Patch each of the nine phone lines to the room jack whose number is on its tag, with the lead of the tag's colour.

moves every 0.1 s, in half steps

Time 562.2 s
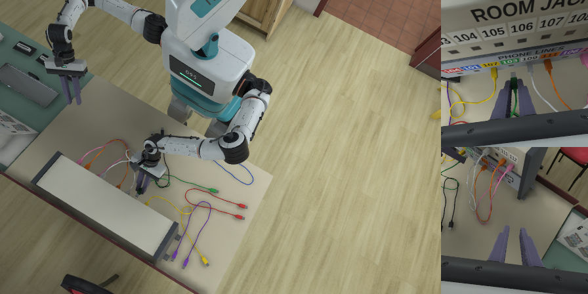C567 R390770399500587450400500501024e398732505 L457806320476587457413501550014e538710334

L498532492500498502500
hold
hold
hold
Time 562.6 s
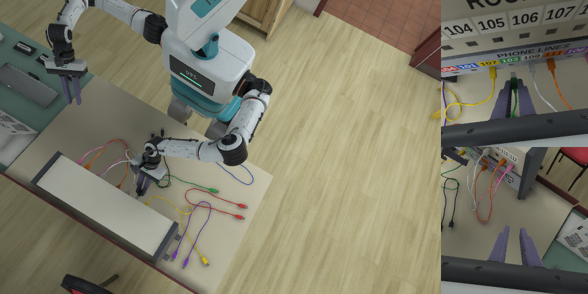C567 R390770399500587450400500501024e398732505 L457809320475587457413500550014e537712334

L495500487
L487502474
L488502476
L490500484
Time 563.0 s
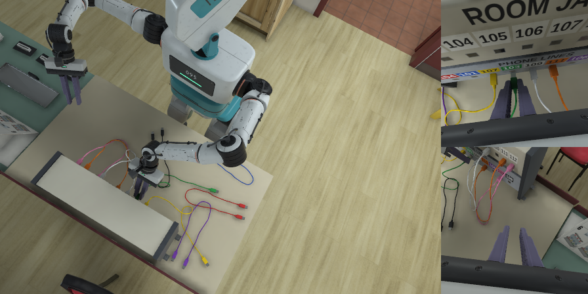C567 R390770399500587450400500501024e398732505 L455809316476587457413500550014e536714334

L492500485
L493500487
L493500489
hold
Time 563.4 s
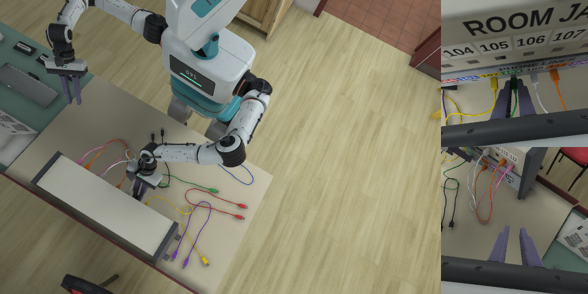C567 R391770400500587450400500501024e398732505 L454809314476587458413500549014e536715334

hold
hold
L493502487
L489502480
L485502475497500503500
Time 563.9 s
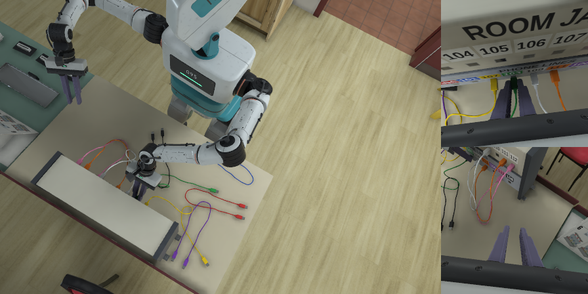C567 R391770400500587450400500501024e398732505 L453809313476588458413500549014e536715334

L484502471
L486502477495500503500
L488502478491500506500
L493502487495500503500e499494502
